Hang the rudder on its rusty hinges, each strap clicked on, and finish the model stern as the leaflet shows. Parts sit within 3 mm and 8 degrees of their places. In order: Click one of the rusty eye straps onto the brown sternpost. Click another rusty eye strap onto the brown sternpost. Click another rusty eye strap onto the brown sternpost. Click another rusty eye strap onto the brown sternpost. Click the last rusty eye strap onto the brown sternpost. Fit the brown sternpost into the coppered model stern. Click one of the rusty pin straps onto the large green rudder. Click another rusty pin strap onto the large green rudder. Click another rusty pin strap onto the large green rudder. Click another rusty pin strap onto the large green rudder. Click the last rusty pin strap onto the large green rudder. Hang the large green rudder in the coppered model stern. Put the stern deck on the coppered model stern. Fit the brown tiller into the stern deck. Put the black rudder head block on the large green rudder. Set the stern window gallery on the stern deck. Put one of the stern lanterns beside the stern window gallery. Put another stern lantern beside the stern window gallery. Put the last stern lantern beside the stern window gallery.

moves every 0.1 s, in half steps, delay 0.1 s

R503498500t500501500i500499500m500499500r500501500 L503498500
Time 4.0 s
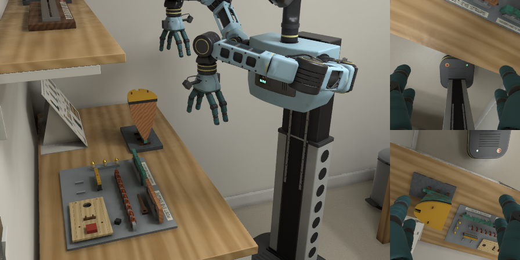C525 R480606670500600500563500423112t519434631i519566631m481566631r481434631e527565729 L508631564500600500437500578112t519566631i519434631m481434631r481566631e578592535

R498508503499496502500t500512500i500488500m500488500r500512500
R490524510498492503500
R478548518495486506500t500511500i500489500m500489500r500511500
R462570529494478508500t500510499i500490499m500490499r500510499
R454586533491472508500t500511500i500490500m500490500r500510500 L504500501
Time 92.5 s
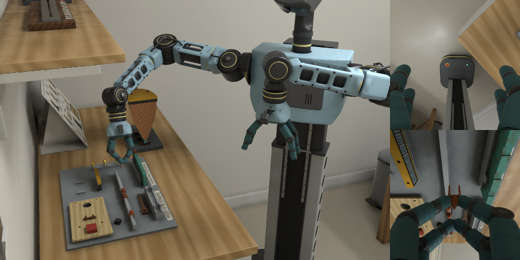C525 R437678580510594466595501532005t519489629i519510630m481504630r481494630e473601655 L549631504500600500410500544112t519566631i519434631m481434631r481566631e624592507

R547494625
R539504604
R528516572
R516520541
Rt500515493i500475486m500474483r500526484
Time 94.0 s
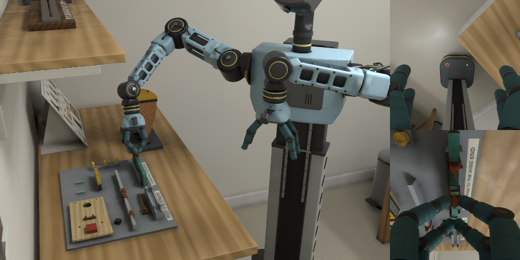C525 R445683603512594467595499532006t519488630i519511630m481504631r481493630e484588667 L549631504500600500410500544112t519566631i519434631m481434631r481566631e624592507

R504526501
R503524502
R503522502
R502520501
R502522501t500509497i500484493m500482490r500517491
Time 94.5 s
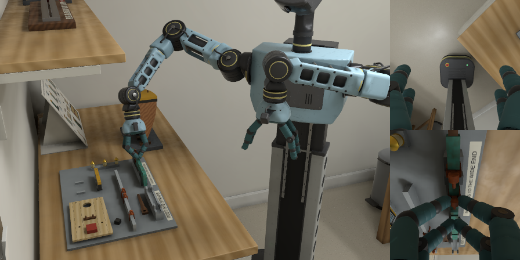C525 R445687603512594467595500532006t518489630i519510630m481504631r481493630e482590665 L549631504500600500410500544112t519566631i519434631m481434631r481566631e624592507

Rt500512495i500482491m500479488r500520489
R502518501t500514494i500479489m500476485r500523486
R502512501t500516493i500476487m500474483r500526484
R502502501t501518491i500474484m500472480r500528481
R502492501i500472484m500470479r500529480
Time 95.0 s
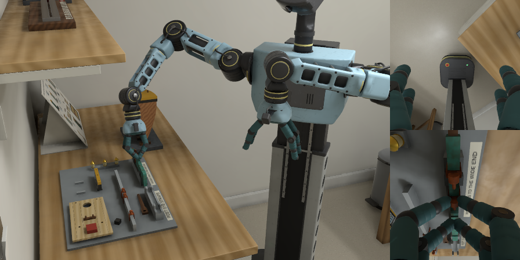C525 R445688603511594467595500532005t518489629i519510629m481504630r481494630e482591665 L549631504500600500410500544112t519566631i519434631m481434631r481566631e623592507

R502486501
R503484502i500472483
hold
Rt500516492i500475485m500473482r500526483
Rt500510496i500483492m500482489r500518490
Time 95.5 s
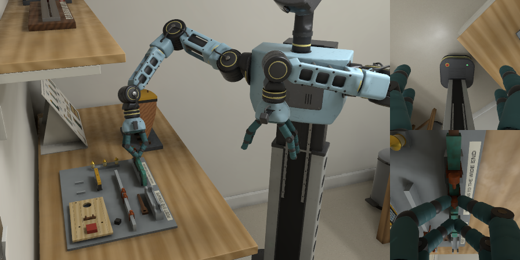C525 R445686603512594467595499532005t519489629i519510630m481503630r481494630e483590666 L548631504500600500410500544112t519566631i519434631m481434631r481566631e624592507

Rt500508498i500486494m500485492r500515493
Rt500510496i500483492m500481489r500518490
Rt500508497i501488494m500486492r500514493
Ri501488494
R503500500i501488494
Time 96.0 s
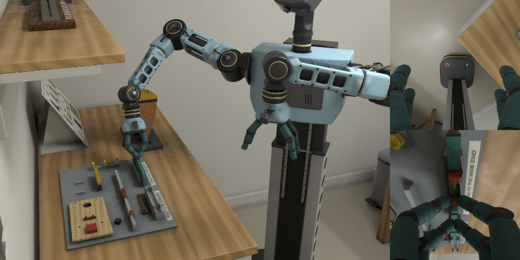C525 R445686603512594467595499532006t519488630i519510630m481504631r481493630e483589666 L548631504500600500410500544112t519566631i519434631m481434631r481566631e624592507

R503506500i501487494
R502508501
R503506502
hold
hold
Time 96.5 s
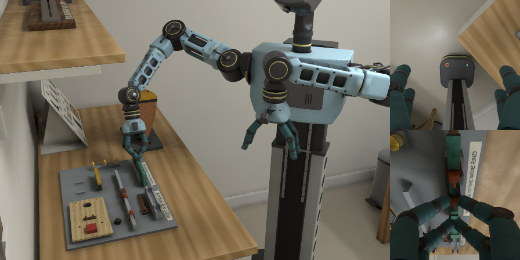C525 R445687603512594467595499532006t519488630i519510630m481504631r481493630e482590665 L549631504500600500410500544112t519566631i519434631m481434631r481566631e624592507

Ri501487494
Ri501487494
Rt500507497i501489495m500487493r500512494
Rt500503499i501495498m500495498r500505498
Rt500499500i500501500m500501500r500499500
Rt500497500i500503500m500503500r500497500
Rt500495500i500505500m500505500r500495500
R503500500t500492500i500508500m500512500r500490500
Rt500493501i500506501m500512500
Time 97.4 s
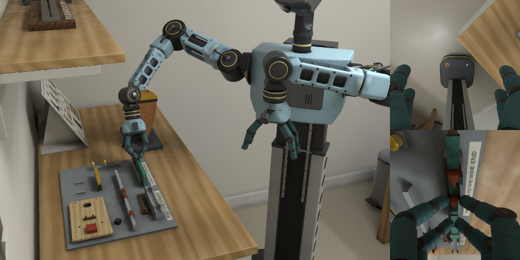C525 R445687603512594467595499532014t519484630i519514630m481508631r481489631e483590665 L549631504500600500410500544112t519566631i519434631m481434631r481566631e624592507

Rt500498501
R502496501
R502484501e504502505
R503466500r500499500e510496510
R501456483
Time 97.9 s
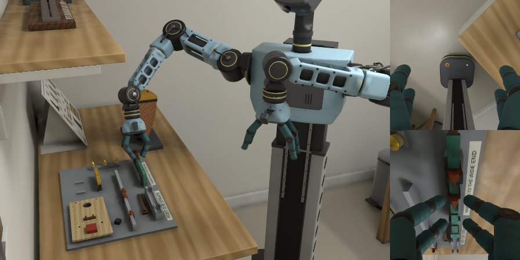C525 R445687603512594467595499532022t519481631i519519631m481519631r481482631e483590666 L549631504500600500410500544112t519566631i519434631m481434631r481566631e624592507

R499458459
R492472425
R489488397
R486500378
R487504371
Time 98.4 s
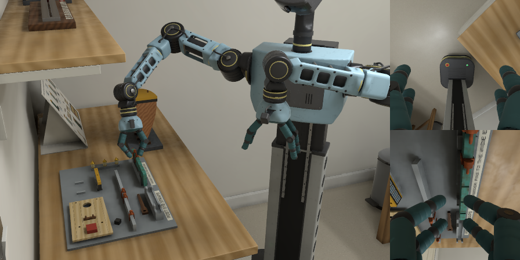C525 R443680590512594467595499532022t519481631i519519631m481519631r481481631e480592663 L549631504500600500410500544112t519566631i519434631m481434631r481566631e624592507

R488506369
R488506369
R487510376
R490516386
R494528417
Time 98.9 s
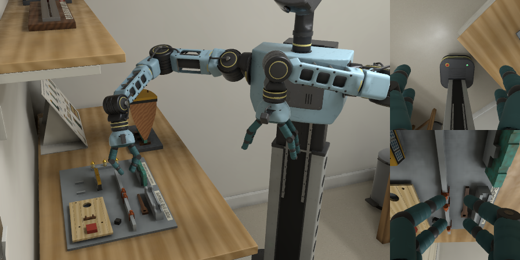C525 R440682564513594467595498532022t519481631i519519631m481519631r481481631e470609648 L549631504500600500410500544112t519566631i519434631m481434631r481566631e624592507

R498534450
R500528480498500503500
hold
R502506501
hold
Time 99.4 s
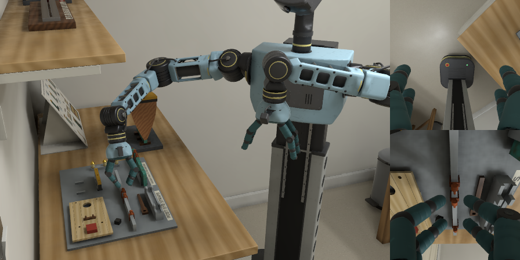C525 R439688555512593466595499532022t519481631i519519631m481519631r481481631e468619639 L549631504500600500410500544112t519566631i519434631m481434631r481566631e624592507

hold
hold
R503512500
R503528502499502502500
R503538502
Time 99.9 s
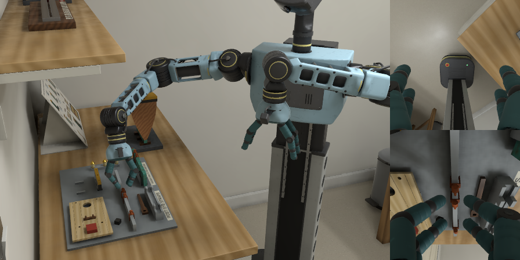C525 R439689555512593466595500532022t519481631i519519631m481519631r481481631e468619639 L549631504500600500410500544112t519566631i519434631m481434631r481566631e624592507

R503538502
R503526500
R503514500
hold
hold
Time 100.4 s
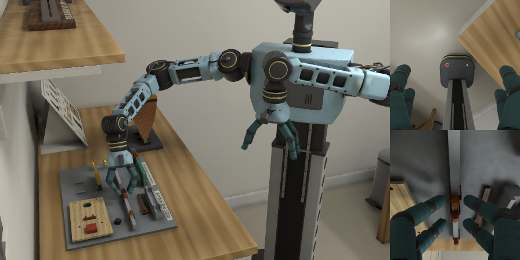C525 R439695555511593466595500531022t519481631i519519631m481519631r481481631e468621638 L549631504500600500410500544112t519566631i519434631m481434631r481566631e624592507

hold
Rt500505500i500495500m500495500r500505500
hold
Rt500505500i500495500
Rt500505500i500495500m500495500r500505500
Rt500501500i500499500m500495500r500505500
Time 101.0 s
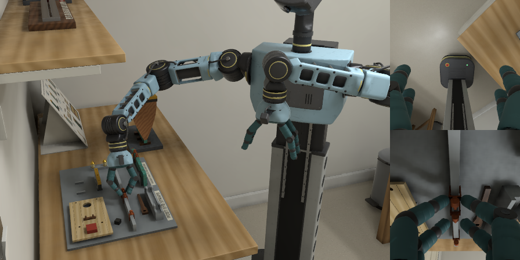C525 R439695555511593466595500531014t519485631i519515631m481515631r481485631e468621638 L549631504500600500410500544112t519566631i519434631m481434631r481566631e624592507

hold
Ri500500499m500495500r500505500
Rm500495500r500505500
hold
Rt500501500
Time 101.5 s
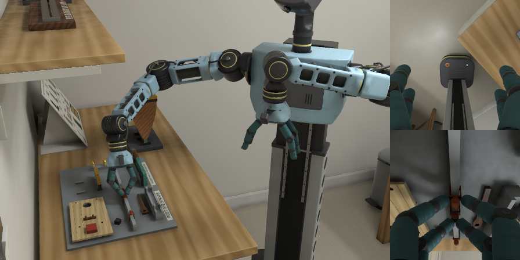C525 R439695555511593466595500531014t519485632i519516631m481509631r481491631e468621638 L549631504500600500410500544112t519566631i519434631m481434631r481566631e624592507

Rt500507498i500490497m500493497r500507497
Rm500493496r500507496
R503496502m500492496r500508496
R503482502t500506498
R503464502
R503438500m500493497r500507497
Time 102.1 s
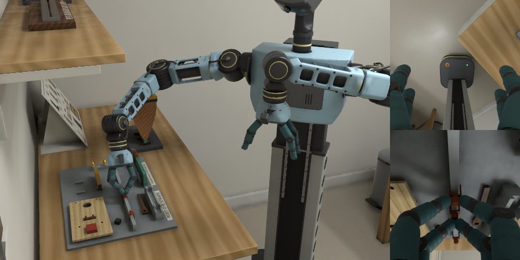C525 R439694555511593466595500531007t519489631i519512630m481506630r481494630e468621639 L549631504500600500410500544112t519566631i519434631m481434631r481566631e624592507

R505422506t500506498i500492497m500491497r500509497
R509418530t500507497i500490496m500490495r500510495
R518426562t500507497i500489496m500489495r500511495
R525448595t500508497i500487495m500487494r500513494
R527472618t500508496i500486494m500486493r500514493e534408580
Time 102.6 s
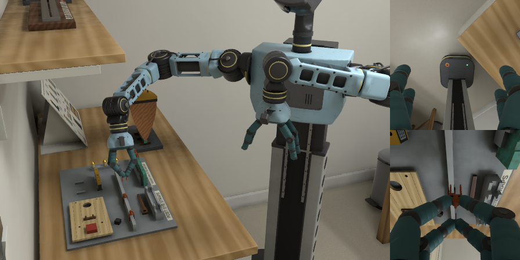C525 R440679560510593466595501531006t519490630i519512630m481506630r481494630e468613645 L549631503500600500410500544112t519566631i519434631m481434631r481566631e624592507

R530488630t500509496i500485493m500485492r500515492
R532494631t500510496i500484493m500484492r500516492
R531496626t500510496i500483492m500483491r500517491
R528500613t500511495i500482491m500482490r500518490
R520510582t500512494i500480490m500481489r500519489
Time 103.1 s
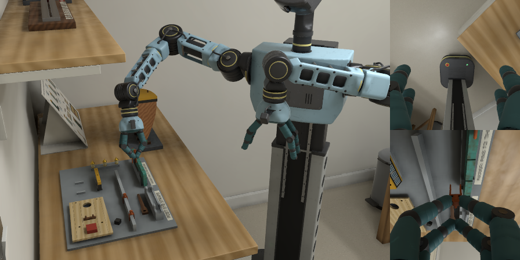C525 R445677584510593465595501531005t519490630i519511630m481505630r481495630e478593661 L549631504500600500410500544112t519566631i519434631m481434631r481566631e624592507

R513520551t500513494i500479490m500480488r500520488
R506518525i500478489m500479488r500521488
hold
R503502502501500498500t500508497i500486494m500487493r500513493
hold
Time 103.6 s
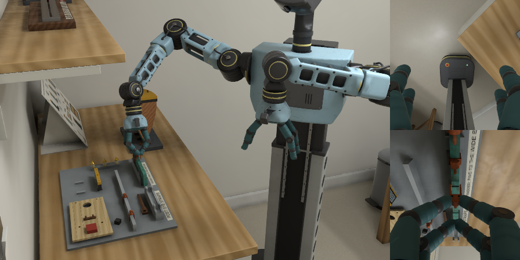C525 R448680595511593466595500531005t519490630i519511630m481505630r481495630e483589665 L548631504500600500410500544112t519566631i519434631m481434631r481566631e624592507

hold
Rm500486493r500514493
R502502501499500502500
R502506501498498503500
R502514501
R504522501498498503500
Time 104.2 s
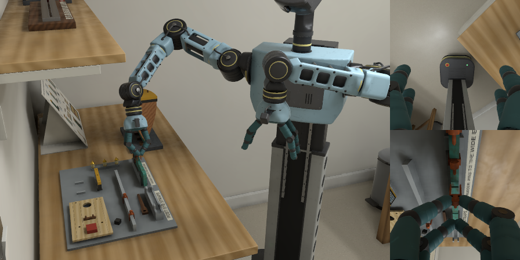C525 R448680595511593466595500531006t519490631i519512630m481505630r481495630e483589665 L549631504500600500410500544112t519566631i519434631m481434631r481566631e624592507

R503528502
R502530501
R502528501
R504526501
R504522501
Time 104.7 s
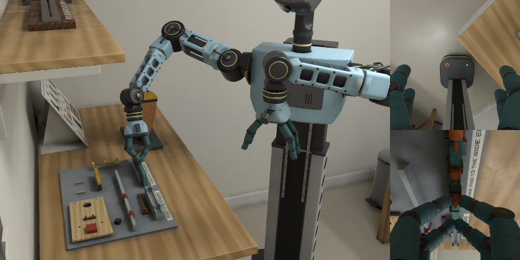C525 R448686595510593465595502532006t519490631i519512630m481505630r481495630e481591664 L549631504500600500410500544112t519566631i519434631m481434631r481566631e624592507

R503518502
R502522501t500511495i500483492m500483491r500517491
R502520501t500514494i500481491m500480489r500520489
R502516501t500516492i500478488m500477486r500523486
R502506501t500517492i500475487m500475484r500525484
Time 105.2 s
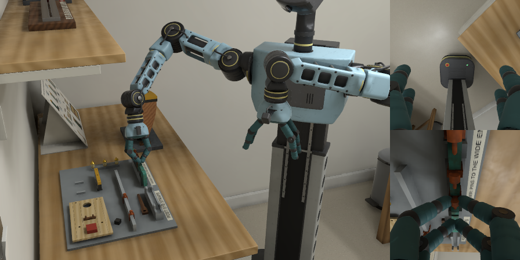C525 R448688595509593465595503532005t518490630i519511629m481505630r481495630e480592663 L549631504500600500410500544112t519566631i519434631m481434631r481566631e623592507

R502498501t500519490i500472484m500472481r500528481
R502488501t500520489i500471483m500471480r500529480
R502484501
hold
Rt500514494i500477489m500478487r500522487
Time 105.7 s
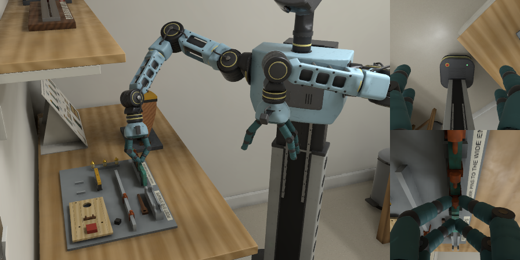C525 R448687595510593465595502532004t518490630i519511630m481505630r481495630e481591664 L548631504500600500410500544112t519566631i519434631m481434631r481566631e623592507

Rt500515493i500476487m500476485r500524485
Rt500510496i500483492m500484491r500516491
Rt500508497i500486494m500487493r500513493
hold
R504502501
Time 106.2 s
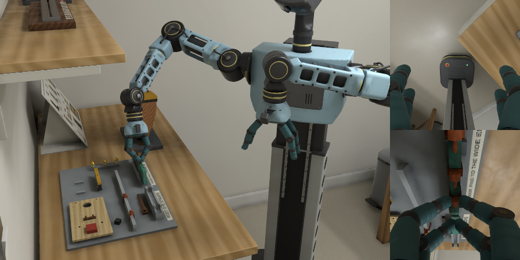C525 R448686595510593465595502532005t518490630i519511630m481505630r481495630e481591664 L549631504500600500410500544112t519566631i519434631m481434631r481566631e624592507

R504506501
R504508501
R502504501
hold
hold
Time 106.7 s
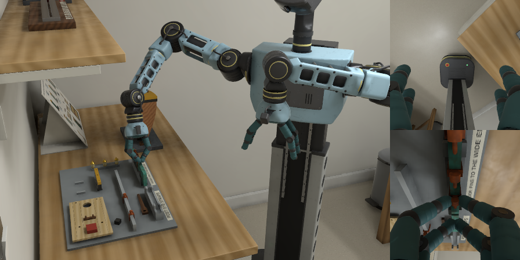C525 R448687595510593465595502532006t518489630i519511630m481505630r481495630e481591664 L549631504500600500410500544112t519566631i519434631m481434631r481566631e624592507

hold
Rt500505498i500493497m500493497r500507497
Rt499500500i500499500m500499500r500499500
Rt500498500i500502500m500502500r500498500
Rt500496500i500504500m500504500r500496500
Rt501492500i500508500m500511500r500490500
Rt501492500i500509500m500511500r500490500
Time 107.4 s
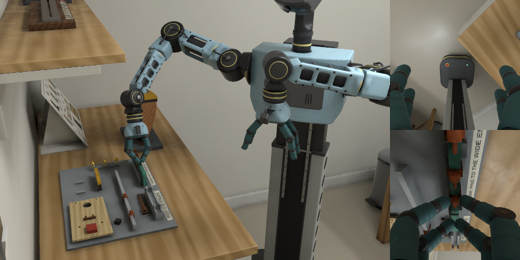C525 R448687595510593465595502532010t518487631i519513631m481508631r481492631e481591664 L549631504500600500410500544112t519566631i519434631m481434631r481566631e624592507

Rt500496500i500504500
Rr500495500
R504488501
R504472501e510496510
R501458488
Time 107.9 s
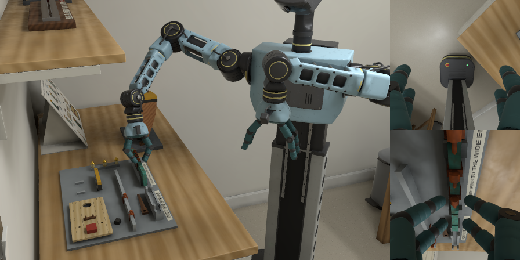C525 R448687595510593465595502532023t518481631i519520631m481518631r481482631e481591664 L549631504500600500410500544112t519566631i519434631m481434631r481566631e624592507

R497456468
R494466437
R490484406m500501500
R487498383501502498500
R485506372
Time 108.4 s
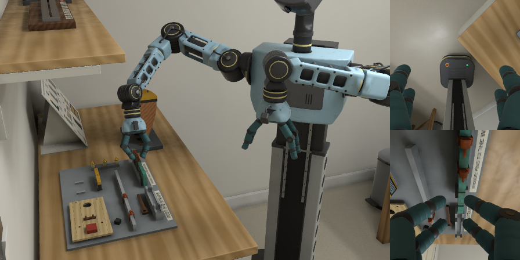C525 R447680588510593465595502532023t518481631i519520631m481518631r481481631e479593662 L549631504500600500410500544112t519566631i519434631m481434631r481566631e624592507

R487506371
R487506371500500500500
R489508375
R488516382500502500500
R491526407e488570415
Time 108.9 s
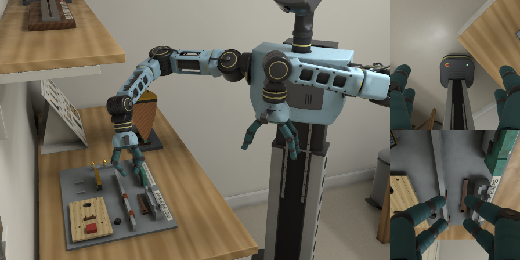C525 R443681562512593466595500532022t518481631i519520631m481519631r481481631e469612646 L549631504500600500410500544112t519566631i519434631m481434631r481566631e624592507

R495534441
R501530473
R503520492
hold
hold
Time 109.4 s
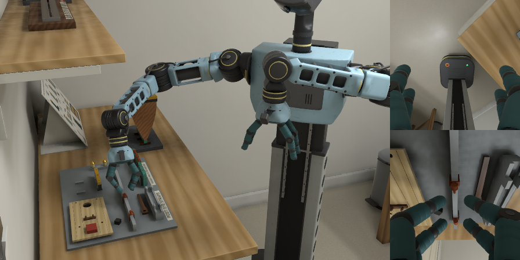C525 R441687547512593466595499531022t518481631i519520631m481519631r481481631e467622634 L549631504500600500410500544112t519566631i519434631m481434631r481566631e624591507

hold
R502498501
hold
hold
hold
R502496501
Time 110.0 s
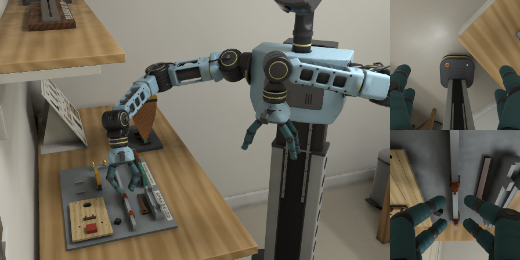C525 R441688547511593466595500531022t518481631i519520631m481519631r481481631e467622634 L549631504500600500410500544112t519566631i519434631m481434631r481566631e624592507

hold
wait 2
R503514502
R503530502500498500500
R503542502
R504540501
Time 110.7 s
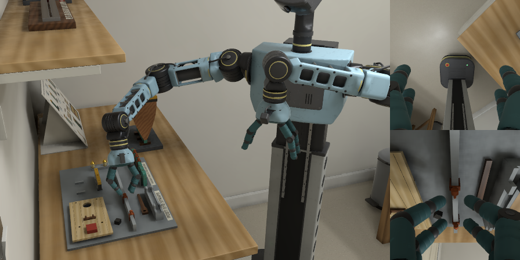C525 R441691547512593466595500532022t518481631i519520631m481519631r481481631e467623634 L549631504500600500410500544112t519566631i519434631m481434631r481566631e624592507

R504528501
hold
hold
hold
hold
Rt500504500i500496500m500496500r500504500
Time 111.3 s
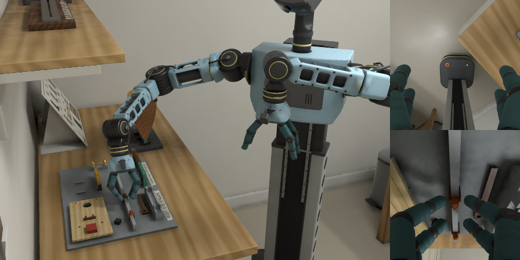C525 R441695547512593466595500532022t518481631i519520631m481519631r481481631e467625633 L549631504500600500410500544112t519566631i519434631m481434631r481566631e624592507

hold
Rm500496500r500504500
Rt500504500i500496500m500496500r500504500
Ri500496500m500496500r500504500
Rt500504500m500496500r500504500
Rt500498500i500501500m500496500r500504500
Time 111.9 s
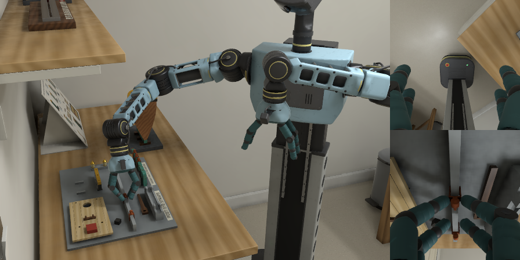C525 R441695547512593466595500532013t518486631i519515631m481514631r481486631e467625633 L549631504500600500410500544112t519566631i519434631m481434631r481566631e624592507

Rm500496500r500504500
Rm500496500r500504500
Rm500496500r500504500
Rm500496500r500504500
Rm500496500r500504500
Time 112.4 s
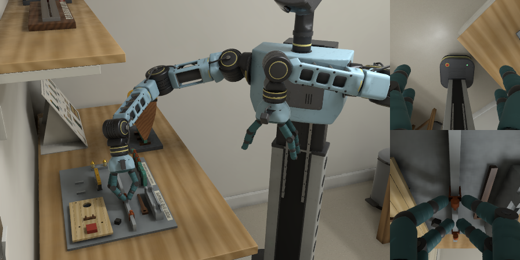C525 R441695547512593466595500532016t518484631i519516631m481509631r481492631e467625633 L549631504500600500410500544112t519566631i519434631m481434631r481566631e624592507

Rt500504499i500493498m500494498r500506498
Rt500513495i500481492m500483490r500518490
Rt500504501i500496501m500497500r500502500
Rt500503499i500495498m500492496r500508496
R502490501m500492497
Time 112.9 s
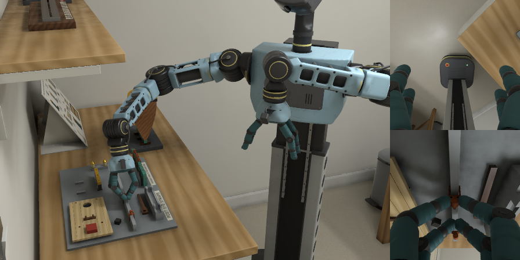C525 R441695547512593466595500532007t518488630i519511630m481506630r481494631e467625633 L549631504500600500410500544112t519566631i519434631m481434631r481566631e624591507

R502476501t500504498i500493497m500490496r500511496
R503452500m500490496
R503428500t500505498i500493497m500488495r500512495
R508418516t500506498i500491497m500487494r500513494
R513418545i500490496m500486493r500514493
